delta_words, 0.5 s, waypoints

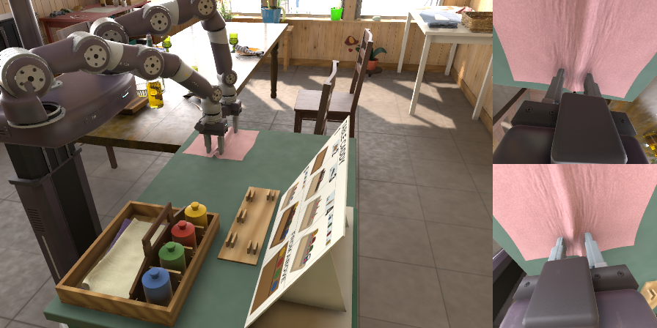R -131 675 1216, 1 100 0, 96 -1 -27, 39. L -83 675 1391, 0 100 0, -97 0 26, 40. Base. Camera 1538, -1 52 85, 100 2 0

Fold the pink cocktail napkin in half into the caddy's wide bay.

R down 4 tipaway 0 close 3 L right 1 down 3 near 1 tipaway 0 close 4
